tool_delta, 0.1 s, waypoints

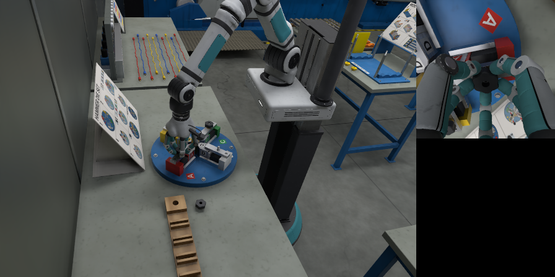R -47 726 838, 0 100 0, -99 0 12, 32, tips 0 -24 146, 22 -8 146, 14 19 146, -14 19 146, -22 -8 146. Base. Camera 835, 5 62 78, 100 -8 0

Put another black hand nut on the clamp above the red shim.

R500500500500501552486t500512494i483506491m488487491r511486491l517505491 B500500500
